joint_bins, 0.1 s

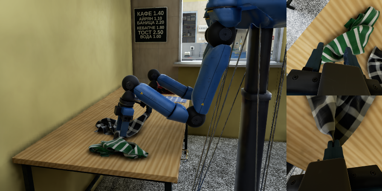R joints -16 5 116 0 -113 -35, 454 -104 913, 13 5 -99, 77 -63 8, 3. L joints 12 9 116 0 -112 23, 497 301 945, 22 5 -98, 56 -82 9, 50. Torso joints 698. Base. Camera 165 1238 1359, 23 -94 -25, -97 -23 -2

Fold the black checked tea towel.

131 117 140 128 129 129 0 128 128 128 128 128 128 135 128 128 128 128
